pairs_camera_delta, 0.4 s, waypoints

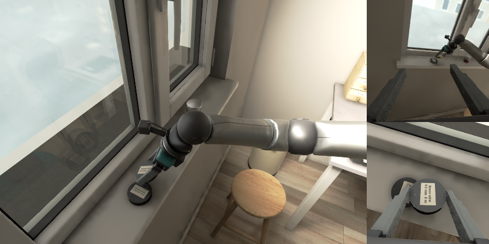R -98 129 616, -53 52 67, 27 -65 71, 65. L 192 301 100, -68 -35 65, 66 -68 32, 80. Camera 571, 2 -74 -67

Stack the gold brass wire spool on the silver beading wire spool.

R: position x=-15 y=+35 z=-29 rotation rx=+0.0 ry=-3.6 rz=-3.0 grip=-5 | L: position x=+0 y=+0 z=+0
